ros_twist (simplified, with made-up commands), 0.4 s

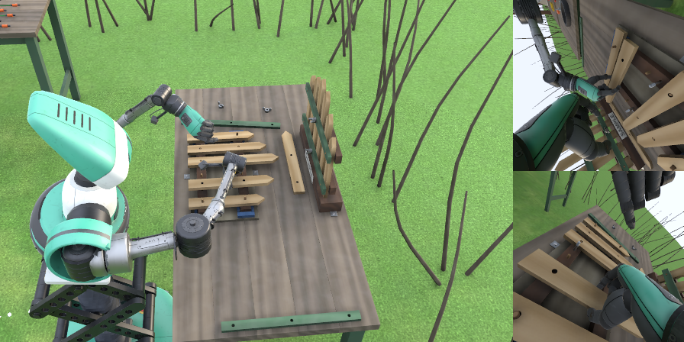R 465 233 73, 1 0 -100, 1 100 1, 23, tips 14 20 124, 15 72 125, 7 45 62, -10 43 57, -21 40 53. L 414 354 203, 77 30 -57, -23 96 18, 33, tips 15 -14 124, 15 -80 125, 6 -43 74, -10 -40 66, -21 -39 60. Base. Camera 397 -1059 1405, 9 70 -70, 99 -10 2

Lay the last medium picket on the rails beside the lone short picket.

right_twist: {linear: {x: -0.002, y: -0.001, z: -0.039}, angular: {x: -0.01, y: 0.02, z: 0.00}}
right_gripper: {position: 0.008}
right_thumb: {thumb_x: 0.000, thumb_y: 0.000, thumb_z: 0.000}
right_index: {index_x: 0.000, index_y: 0.000, index_z: 0.000}
right_middle: {middle_x: 0.000, middle_y: 0.000, middle_z: 0.000}
right_ring: {ring_x: 0.000, ring_y: 0.000, ring_z: 0.000}
right_little: {little_x: 0.000, little_y: 0.000, little_z: 0.000}
left_twist: {linear: {x: 0.000, y: 0.000, z: 0.000}, angular: {x: 0.00, y: 0.00, z: 0.00}}
left_gripper: {position: 0.033}
left_thumb: {thumb_x: 0.000, thumb_y: 0.000, thumb_z: 0.000}
left_index: {index_x: 0.000, index_y: 0.000, index_z: 0.000}
left_middle: {middle_x: 0.000, middle_y: 0.000, middle_z: 0.000}
left_ring: {ring_x: 0.000, ring_y: 0.000, ring_z: 0.000}
left_little: {little_x: 0.000, little_y: 0.000, little_z: 0.000}
cmd_vel: {linear: {x: 0.000, y: 0.000}, angular: {z: 0.000}}
